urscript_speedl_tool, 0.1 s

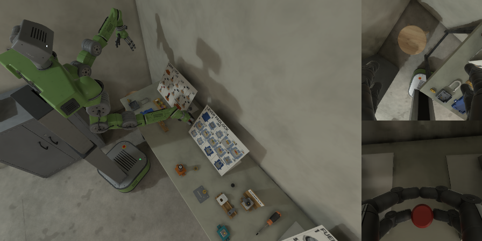R 80 1153 760, 53 79 32, 52 0 -86, 0, tips 18 -9 130, 18 4 130, -18 22 130, -18 -22 130. L -473 860 1303, 0 100 1, 95 0 -31, 126, tips 18 74 147, 18 -74 147, -18 -74 147, -18 74 147. Base. Camera 1213, 0 84 54, 100 1 0

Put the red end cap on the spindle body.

speedl(in_tool([-0.055, 0.010, -0.088, 0.01, -0.25, -0.02]), a=5) # right
rq_move(255) # right
set_thumb([0.000, 0.000, 0.000]) # right
set_index([0.000, 0.000, 0.000]) # right
set_middle([0.000, 0.000, 0.000]) # right
set_ring([0.000, 0.000, 0.000]) # right
speedl(in_tool([0.000, 0.000, 0.000, 0.00, 0.00, 0.00]), a=5) # left
rq_move(0) # left
set_thumb([0.000, 0.000, 0.000]) # left
set_index([0.000, 0.000, 0.000]) # left
set_middle([0.000, 0.000, 0.000]) # left
set_ring([0.000, 0.000, 0.000]) # left
set_base([0.000, 0.000, 0.00])
